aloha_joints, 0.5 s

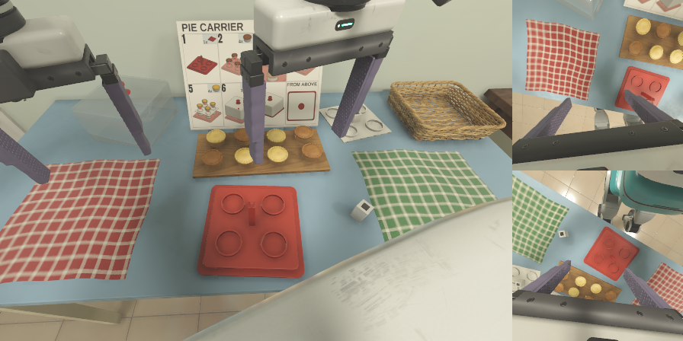R joints 125 48 -93 121 -58 98 -106, 328 -179 1080, 0 0 -100, 0 100 0, 128. L joints 111 29 -87 98 -70 100 -110, 428 106 1059, 0 0 -100, 0 -100 0, 128. Torso joints 334. Base. Head -23 51. Camera 140 -29 1297, 57 -24 -78, -39 -92 0
[1.929, 0.514, -1.518, 1.703, -1.226, 1.752, -1.913, 1.00, 2.184, 0.845, -1.614, 2.111, -1.005, 1.710, -1.843, 1.00, 0.334, 0.000, 0.000, 0.000, -0.401, 0.899]

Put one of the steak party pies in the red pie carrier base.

[1.929, 0.521, -1.517, 1.708, -1.228, 1.751, -1.914, 1.00, 2.185, 0.840, -1.615, 2.109, -1.004, 1.711, -1.841, 1.00, 0.334, 0.021, -0.002, -0.231, -0.401, 0.899]
